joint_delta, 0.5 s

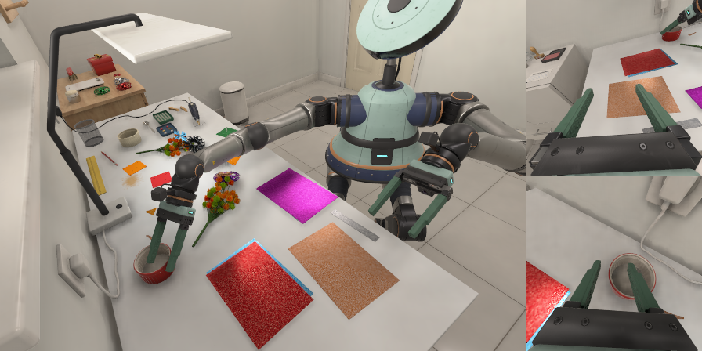R joints 95 44 -69 29 -108 55 -2, 704 -565 794, 74 -20 -64, -26 -96 0, 50. L joints 88 18 -62 87 -123 57 20, 605 -62 878, 68 -61 -41, -70 -70 -14, 80. Torso joints 21. Camera 1023 -199 1319, -76 -22 -61, -19 98 -11

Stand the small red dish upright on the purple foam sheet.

R474482507463512466478500
